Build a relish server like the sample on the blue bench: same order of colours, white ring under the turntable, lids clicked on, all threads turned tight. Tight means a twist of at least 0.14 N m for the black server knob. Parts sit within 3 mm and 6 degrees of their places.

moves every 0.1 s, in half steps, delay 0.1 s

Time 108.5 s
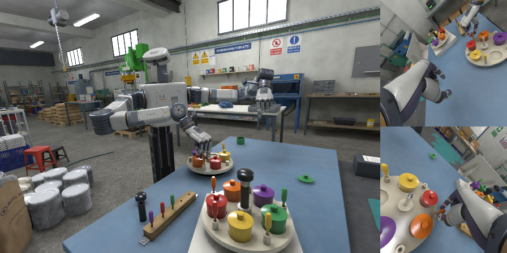C513 R511579437504600498585496448005t515531625i516558626m507545563r490543556l478542551e405536442 L584544475501600499537500593020t515478624i515428625m506457574r490460566l479461560e591527572

Rt500492500i499513499m500499504r500498506l501497504
R500494500m500499507r500499504l501498505
R500472500t500501500i500501500m500500506l500499503
R499448496m500500506r500500502l500500502
R492444483m500500502r500500502l500500502e493466496
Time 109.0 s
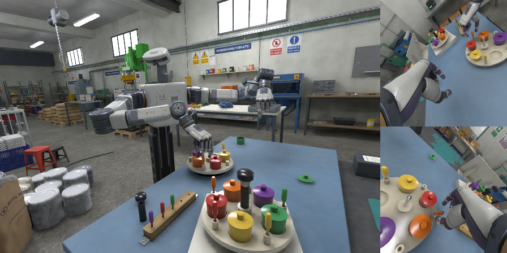C513 R511575437504600498585496448021t515522625i515572625m507543571r490541561l478539556e405535441 L584544475501600499537500593020t515478624i515428625m506457574r490460566l479461560e591527572

R481456463m499500502l501500502e483468497
R467476434500500503500r500500502
R456494412r500500502l501500502
R451506400501500501500
R451512400r500499501l500500501
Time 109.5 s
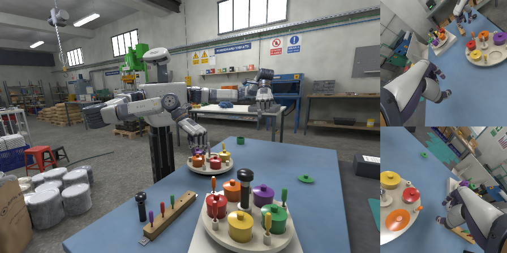C513 R503568422502600498585497448020t515522625i515571625m506543574r490541565l479539559e400529441 L584545475501600499537500593020t515478624i515428625m506457574r490460566l479461560e591527572

R452510402501500501500r500499501
R449510399
R452510402
R452512402500500503500e500498500
R453514403e507494499
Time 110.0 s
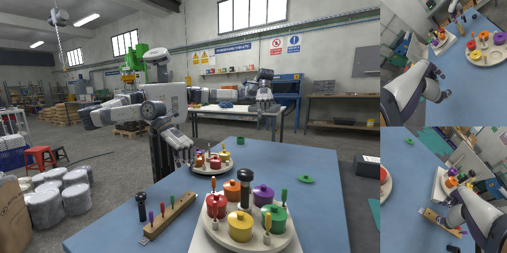C513 R490571395501600499585499448020t515522625i515571625m506543574r490540566l478539559e394531442 L584544475501600499537500593020t515478624i515428625m506457574r490460566l479461560e591527572

R458518410
R468526436
R481528463500500500500
R492522483
R497514494
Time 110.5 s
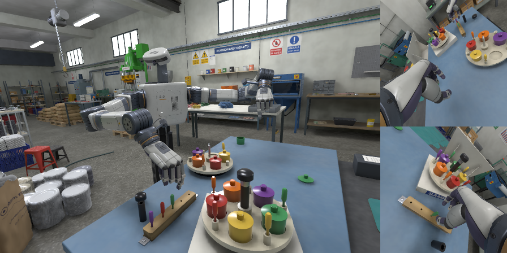C513 R481576378500600500585500448020t515522625i515571625m506543574r490540566l478539559e397532442 L584545475501600499537500593020t515478624i515428625m506457574r490460566l479461560e591527572

hold
R500502500
hold
hold
R500518500t500506500i500496500
R499534501501500501500
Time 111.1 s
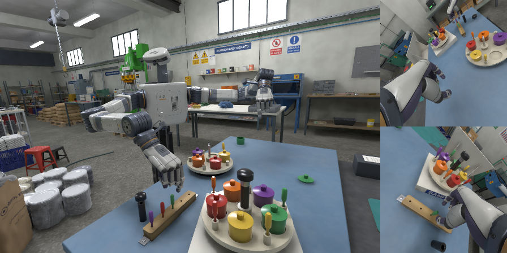C513 R481578378500600500585500448020t515522625i515571625m506543574r490540566l478539559e397533442 L584544475501600499537500593020t515478624i515428625m506457574r490460566l479461560e591527572

R499542501t500506500i500496500
R500536500t500505500i500496500
R500528500t500505500i500496500
R500516500t500505500i500495500
Rt500505500i500495500
